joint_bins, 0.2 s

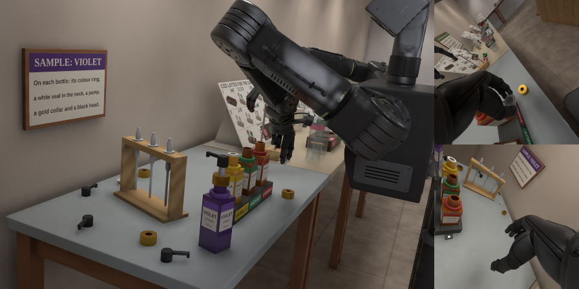R joints 130 75 -115 118 104 -60 1, 460 -258 1031, 0 0 -100, 75 66 0, 63, tips 12 2 105, 17 77 105, 3 77 106, -10 78 102, -23 75 92. L joints 124 17 -118 130 84 -25 33, 316 -73 936, 0 1 -100, -11 99 1, 21, tips 13 -22 104, 20 -56 106, 6 -56 105, -8 -35 49, -18 -34 45. Torso joints 645. Base. Camera -18 1077 1249, 41 -88 -24, -89 -44 9

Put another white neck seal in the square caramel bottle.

128 128 128 128 128 128 128 198 128 128 128 128 128 128 128 128 128 128 128 128 128 128 128 107 136 157 96 184 92 45 20 128 128 128 128 128 128 128 128 128 128 128 128 128 128 128 128 128 128 128
